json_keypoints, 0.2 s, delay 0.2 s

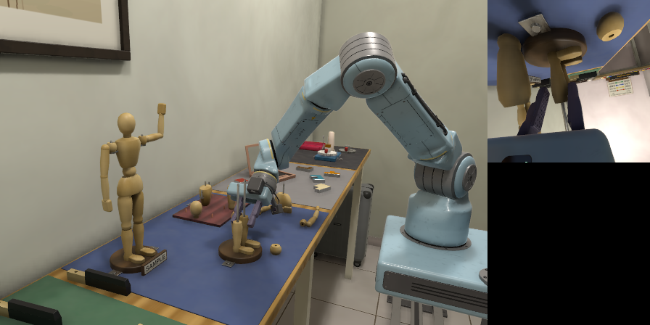R 463 300 895, 1 74 -67, -100 4 3, 31. Base. Camera 159 1008 1223, 40 -88 -24, -91 -42 2
{"arm": {"points": [462.0, 211.8, 976.0, 488.7, 299.4, 894.4, 437.6, 301.3, 895.7]}, "base": [0.0, 0.0, 0.000]}

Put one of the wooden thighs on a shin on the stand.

{"arm": {"points": [462.4, 183.0, 1005.3, 489.7, 267.5, 920.6, 438.6, 268.0, 920.0]}, "base": [0.0, 0.2, 0.000]}
